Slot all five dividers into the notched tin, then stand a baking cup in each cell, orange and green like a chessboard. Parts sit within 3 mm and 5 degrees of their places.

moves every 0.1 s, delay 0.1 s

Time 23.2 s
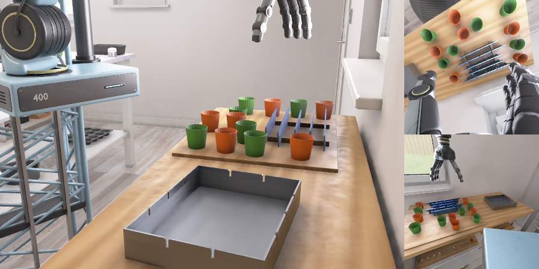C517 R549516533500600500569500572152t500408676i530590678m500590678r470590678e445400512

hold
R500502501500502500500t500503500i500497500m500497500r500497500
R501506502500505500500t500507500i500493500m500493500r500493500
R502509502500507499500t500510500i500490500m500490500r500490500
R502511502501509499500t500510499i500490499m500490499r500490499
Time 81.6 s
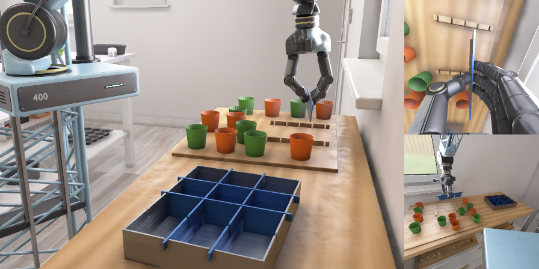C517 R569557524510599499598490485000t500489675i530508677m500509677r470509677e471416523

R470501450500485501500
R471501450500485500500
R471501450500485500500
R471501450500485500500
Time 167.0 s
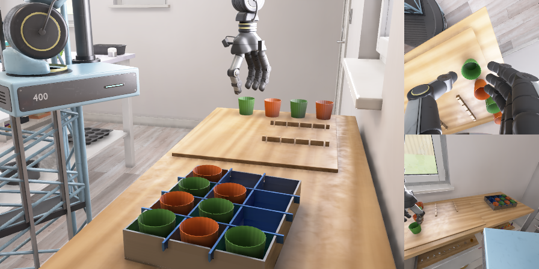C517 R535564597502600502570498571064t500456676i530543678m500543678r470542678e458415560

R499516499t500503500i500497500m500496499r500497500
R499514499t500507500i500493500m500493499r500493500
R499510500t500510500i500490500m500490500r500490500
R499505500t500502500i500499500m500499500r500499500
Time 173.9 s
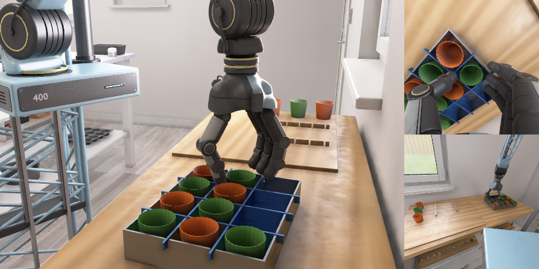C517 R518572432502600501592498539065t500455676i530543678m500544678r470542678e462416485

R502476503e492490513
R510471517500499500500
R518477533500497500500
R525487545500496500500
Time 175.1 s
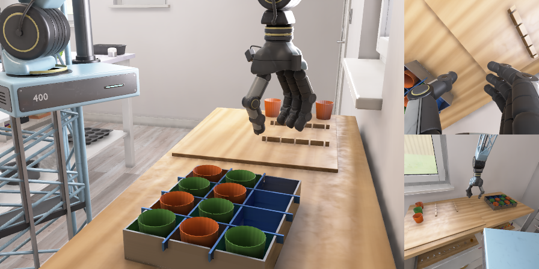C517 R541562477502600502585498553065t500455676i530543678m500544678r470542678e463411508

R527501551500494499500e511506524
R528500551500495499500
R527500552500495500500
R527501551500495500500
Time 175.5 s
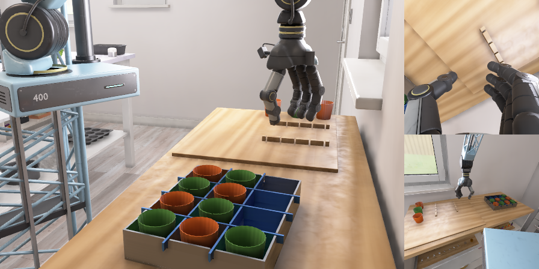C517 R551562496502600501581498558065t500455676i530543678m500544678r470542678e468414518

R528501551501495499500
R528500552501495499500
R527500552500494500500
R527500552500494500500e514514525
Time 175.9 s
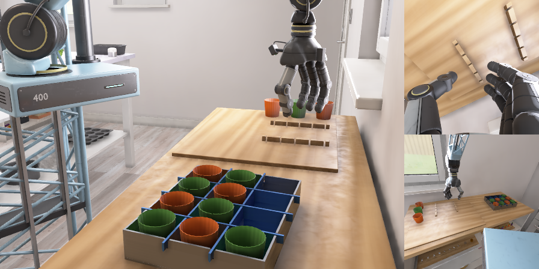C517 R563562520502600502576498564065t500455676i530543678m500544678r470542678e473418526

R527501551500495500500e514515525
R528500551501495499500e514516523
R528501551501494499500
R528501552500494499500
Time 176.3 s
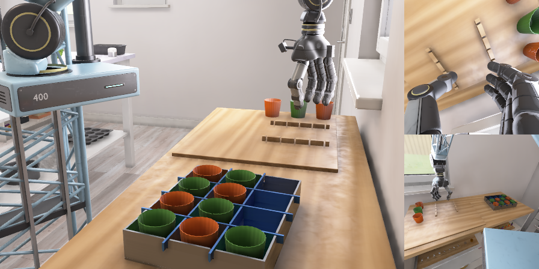C517 R574562541501600502571498570065t500455676i530543678m500544678r470542678e479424536

R527501552500495499500
R527500552500495499500
R527500551501495500500
R527500550501495500500
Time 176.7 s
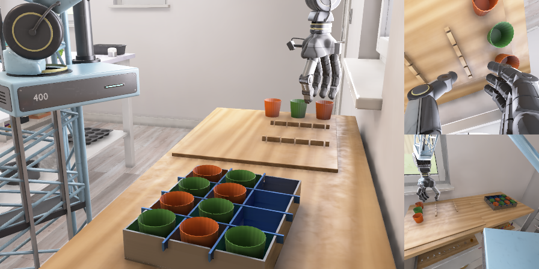C517 R585563562501600501565498576065t500455676i530543678m500544678r470542678e485433545

R526501548500495499500e515528523
R521500540500496499500e511524521
R515500530
R509500514501499499500
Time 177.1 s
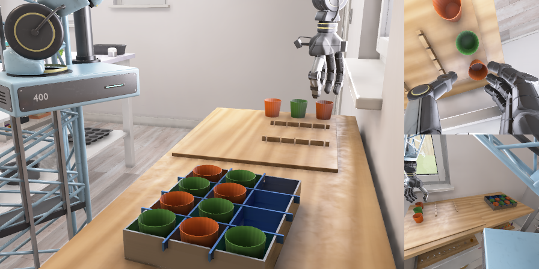C517 R594563581501600501561498579065t500455676i530543678m500544678r470543678e491444554

hold
hold
hold
R501506499500494500500
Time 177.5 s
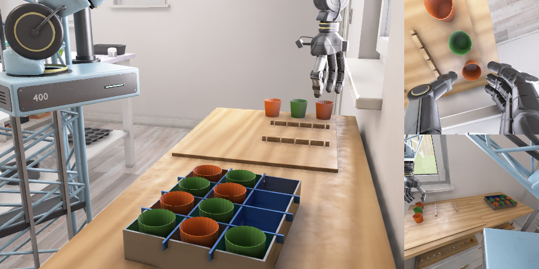C517 R596563583501600502560497580065t500455676i530543678m500544678r470543678e492447555

R503512498500489500500
R503517498500490500500
R501517499500494500500t500502500i500499500m500498499r500498500
R500516499t500505500i500495500m500494499r500495500
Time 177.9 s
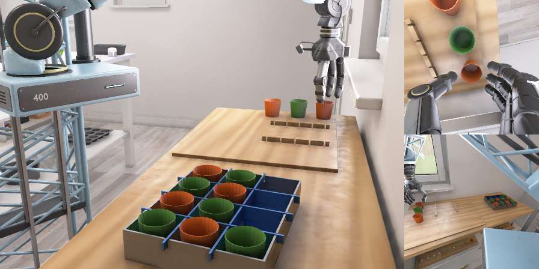C517 R597567582501600502552497586065t500455676i530543678m500544678r470543678e494449554

R500513499t500509500i500492500m500491500r500492500
R500509499t500505500i500490500m500490500r500495500
Rt500505500i500495500m500495500r500495500
R499500500t500501500i500496500m500501500r500495500
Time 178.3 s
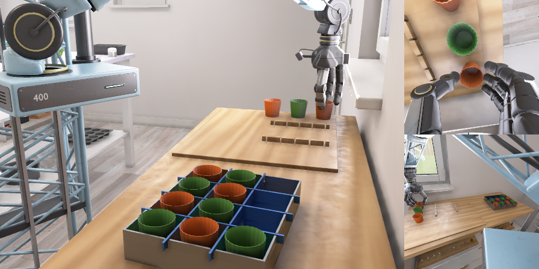C517 R597573582501600502550498587051t500461676i530536678m500536678r470536678e496452554

Rt500504499i500501500m500499500r500499500
Rt500504499i500501500
Rt500505499i500499500m500496500r500500499
Ri500499500r500499500
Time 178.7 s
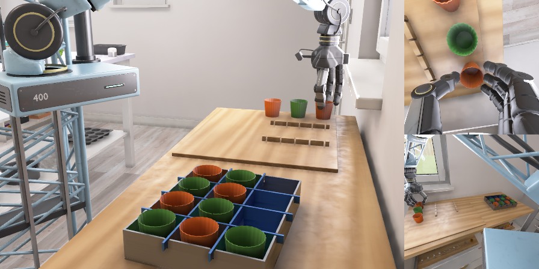C517 R597573582501600502550497587050t500463676i530534678m500536678r470534678e496451554

R500494500m500495499
R500485500
R499471499
R498458497
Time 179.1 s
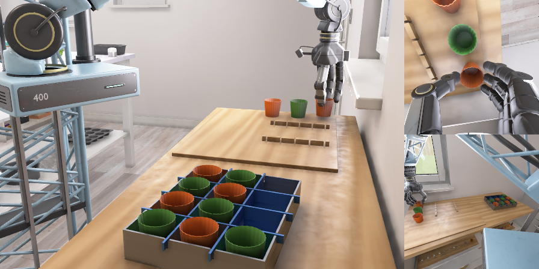C517 R597569582501600502550497587049t500464676i530533678m500536678r470533678e495450554

R494456486500501500500
R487468469500503500500e483471487
R481483454500505501500
R478493448500506501500
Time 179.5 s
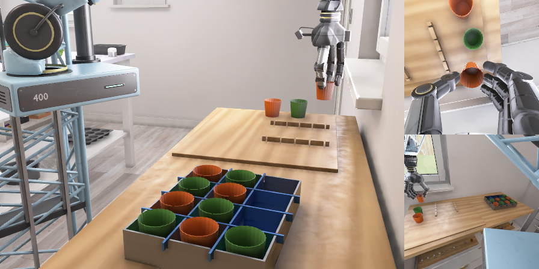C517 R593555574502600502552497585049t500464676i530533678m500536678r470533678e490441550

R478499447500506500500
R477501447500505500500
R477501447500505501500
R477501447500505501500e487483480
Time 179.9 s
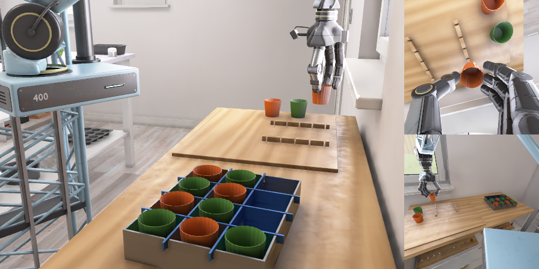C517 R586554555502600502558497582049t500464676i530533678m500536678r470533678e483430540

R478502447500505500500
R477501447499505500500
R477500446499506501500
R478501447500506501500
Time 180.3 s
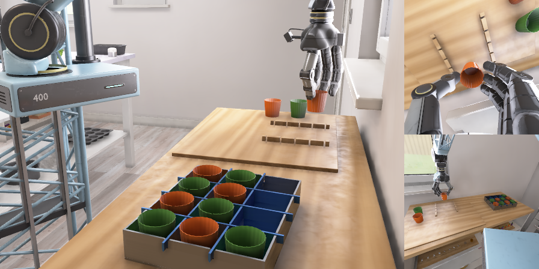C517 R577555534502600502563497577049t500464676i530533678m500536678r470533678e478423532

R478501447500506500500
R477501447500505500500e490490481
R477501447500505500500
R478501448500505501500
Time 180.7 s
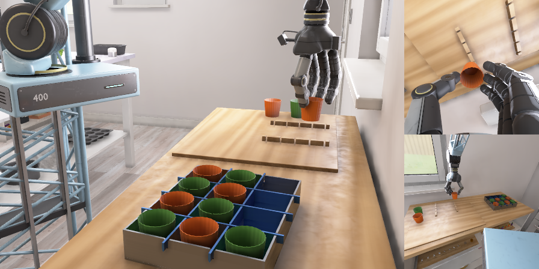C517 R567555509502600503570497571049t500464676i530533678m500536678r470533678e473418522

R478502447499505501500
R478501447499506501500
R477501447499506500500
R477501446500505500500e493496480
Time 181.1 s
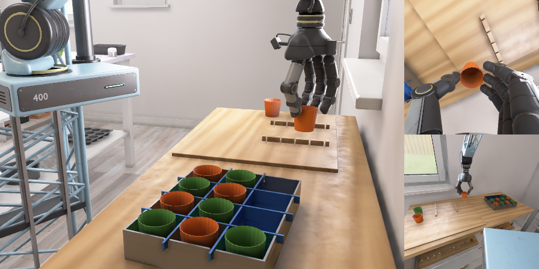C517 R559556488502600502575498566049t500464676i530533678m500536678r470533678e470416514

R477501446500505500500
R478501447500505500500
R478501448499506500500
R477501447499506501500
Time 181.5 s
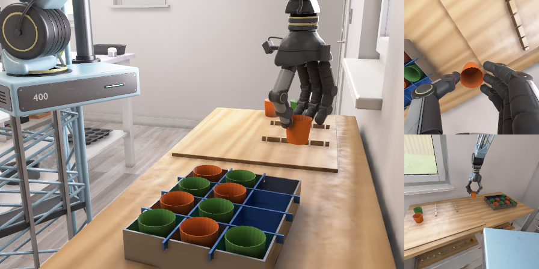C517 R550556466502600502580497560049t500464676i530533678m500536678r470533678e467414505

R477501448500505501500
R478501447500505500500e497503478
R477501447500505500500e497503479
R477501448499506500500e497504478
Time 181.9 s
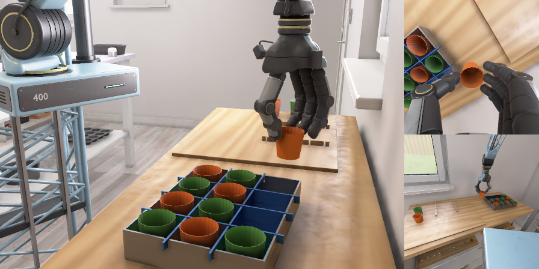C517 R541557444502600502584497554049t500464676i530533678m500536678r470533678e465415495

R478502447499506500500e497505476
R478502446500505500500e498507476
R477501447500505500500
R477501448500505500500
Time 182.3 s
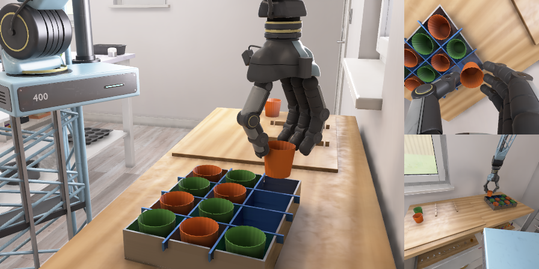C517 R532558423502600502588498547049t500464676i530533678m500536678r470533678e464417486

R478501448499506500500
R478502448499506500500
R481501455499504500500
R484500464500503500500
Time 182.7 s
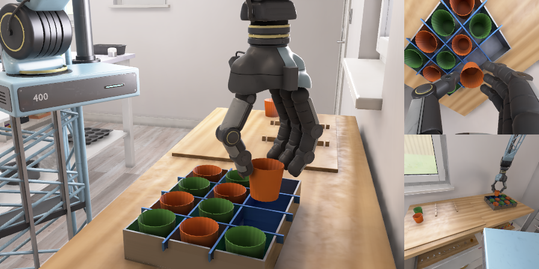C517 R524558402502600501592498540049t500464676i530533678m500536678r470533678e463420475

R490500478
R496500490
hold
hold
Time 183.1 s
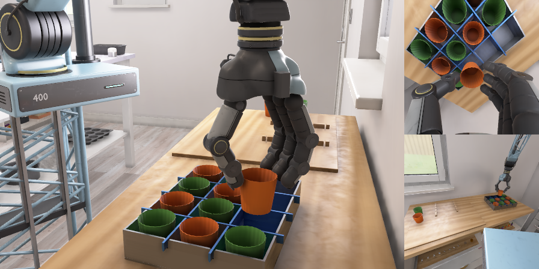C517 R521558394502600502592498539049t500464676i530533678m500536678r470533678e462423469

R500500500
hold
hold
R500510500e506505499
R501521500e509509496
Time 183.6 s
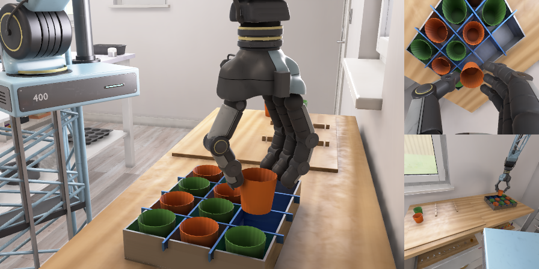C517 R521558394502600501592498539049t500464676i530533678m500536678r470533678e462423469

R502527501e510512494
R502525501e508511493
R501520501e507509494
R501516500t500502500m500496499e506507495
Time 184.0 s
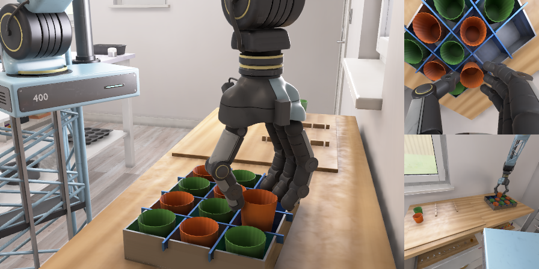C517 R521567394502600501592498539049t500464676i530533678m500536678r470533678e466427467

R500509500t500501500m500499500
Rt500499500m500501500
Ri500501500r500501500
R500500500t500499500i500502500m500501500r500502500
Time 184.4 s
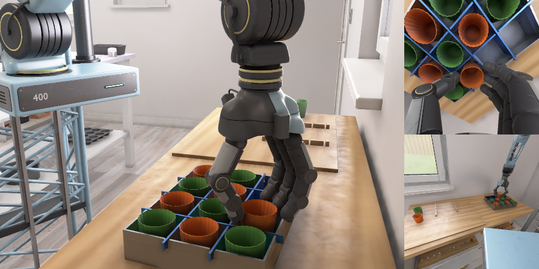C517 R521572394502600501592498539051t500463676i530533678m500537678r470533678e468429466

Rt500499500m500501500
Rt500496500i500504500m500503500r500504500
Rt500493500i500508500m500506500r500508500
Ri500508500r500508500
Rm500503500
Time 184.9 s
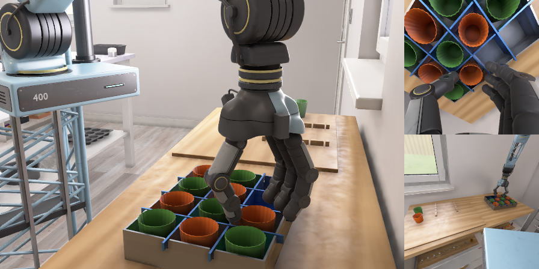C517 R521572394502600501592498539059t500458676i530539678m500541678r470539678e468429466

hold
hold
Rt500499500
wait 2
R500488500
R501477504
R506472519
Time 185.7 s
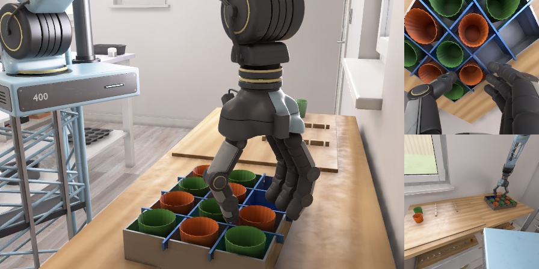C517 R521571394502600501592498539064t500455676i530543678m500543678r470543678e467428466

R511478537
R516488549
R516496553e502487532
R516500555e504490532
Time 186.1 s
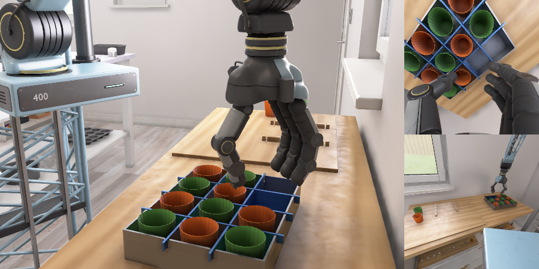C517 R525562406502600501592498539064t500455676i530543678m500543678r470543678e464421475

R517501555e503491530
R517500555e502491529
R516500554e502492528
R517500555e502493528
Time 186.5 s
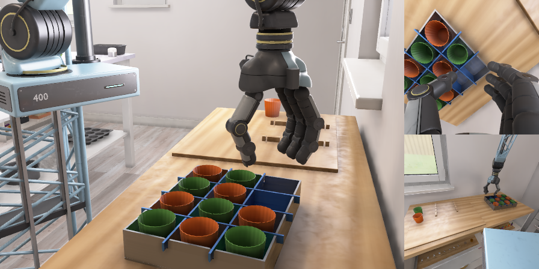C517 R531562429502600501592498539064t500455676i530543678m500543678r470543678e465417488

R517500556e502494527
R517501555e502495527
R517501554e502496526
R517500554e502497526
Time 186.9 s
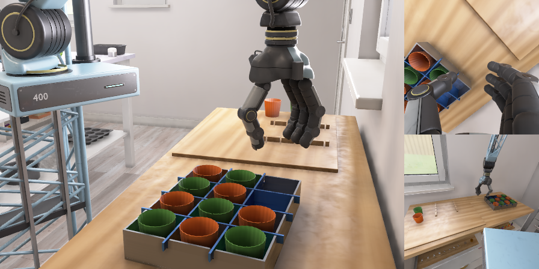C517 R538562451502600501592498539064t500455676i530543678m500543678r470543678e466414499

R517500555e502498526
R516500555e502499526
R516501555e503500526
R516500554e503500526
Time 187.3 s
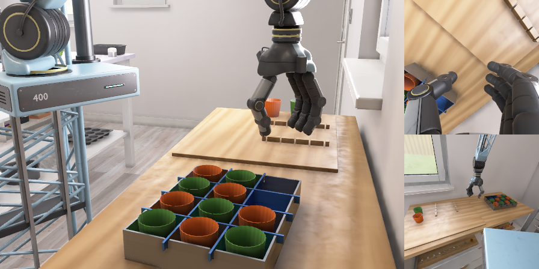C517 R543562471502600501592498539064t500455676i530543678m500543678r470543678e467414510

R516501555e504501526
R517501555e504502525
R517501555e504504525
R517500554e503504525
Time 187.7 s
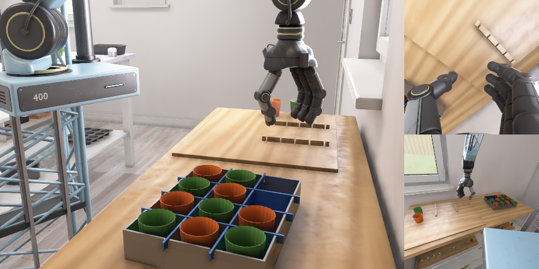C517 R551563496502600501592498539064t500455676i530543678m500543678r470543678e469414521

R516499554e504505525
R516500555e504506525
R517501555e505507526
R517501555e505508526
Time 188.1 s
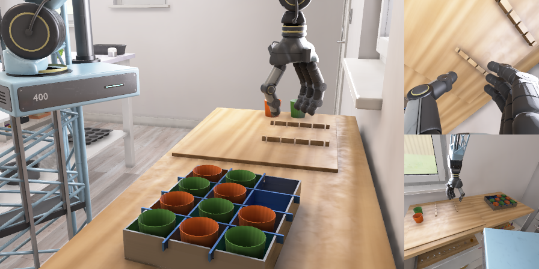C517 R556562515502600501592498538064t500455676i530543678m500543678r470543678e470416532

R517500554e505509525
R516500554e506510525
R516500554e506511525
R517500555e506512525
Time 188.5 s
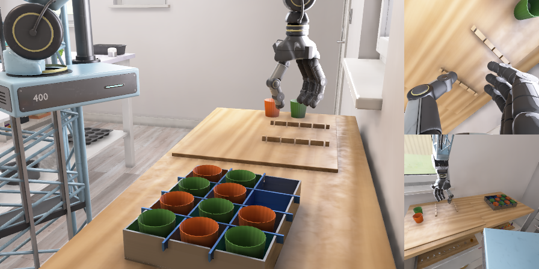C517 R563563541502600501592498538064t500455676i530543678m500543678r470543678e472420543

R517501555e506514525
R517500555e506514526
R516500555e507516526
R516500554501499499500e507517525
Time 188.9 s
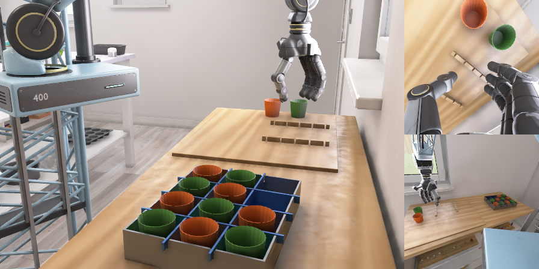C517 R570563563502600501592498538064t500455676i530543678m500543678r470543678e475426553

R515501551
R512500541
R509500530
R505500515500500500500
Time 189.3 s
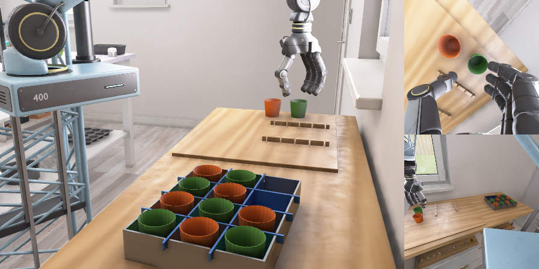C517 R576563584502600501592498539064t500455676i530543678m500543678r470543678e478433563

hold
R500499501
hold
hold
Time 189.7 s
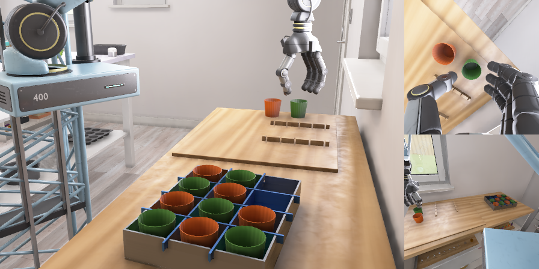C517 R577563588502600501592498539064t500455676i530543678m500543678r470543678e478435565

R500507499
R499514499
R499518499
R500516500t500502500i500499500m500498500r500498500
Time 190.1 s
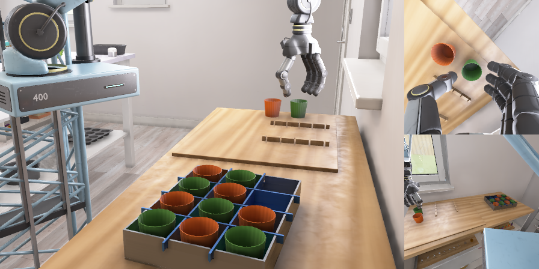C517 R577566588502600501592498539064t500455676i530543678m500543678r470543678e479436565

R500513500t500505500i500495500m500494500r500495500
R500512500t500508500i500492500m500491500r500492500
R499507500t500505500i500490500m500495500r500495500
Rt500505500i500495500m500494500r500495500
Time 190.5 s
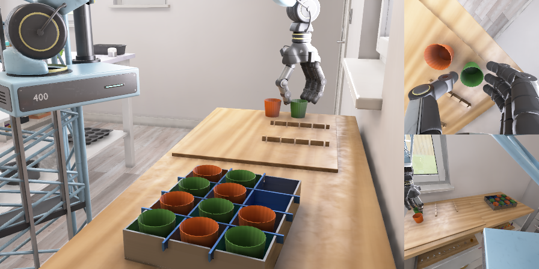C517 R577572588502600501592498539056t500459676i530539678m500538678r470539678e481438566

Rt500501500i500496500m500499500r500495500
Rt500502500i500501500m500498499r500499500
R500500500t500503499i500501500m500497499
Ri500501500r500501500
